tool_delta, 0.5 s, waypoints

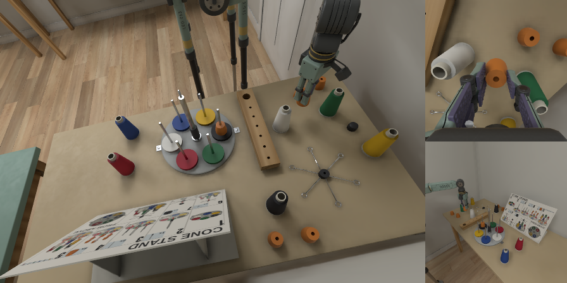R 231 532 453, 0 100 0, 76 0 65, 33. Base. Camera 646, -11 87 49, 99 13 0

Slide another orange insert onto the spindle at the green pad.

R547370391500500500498 B500500500
